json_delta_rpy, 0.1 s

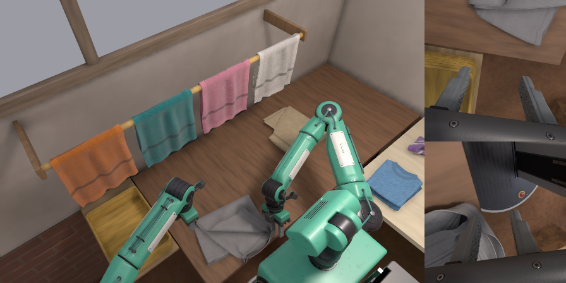R 264 -81 62, -37 12 -92, -93 0 37, 36. L 456 218 222, 0 0 -100, -100 0 0, 60. Base. Camera -29 412 1258, 54 -37 -76, -60 -80 -4

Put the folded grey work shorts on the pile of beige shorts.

{"right": {"position": {"x": 1.3, "y": -1.3, "z": 1.4}, "rotation": {"roll": 0.0, "pitch": -0.5, "yaw": 0.0}}}
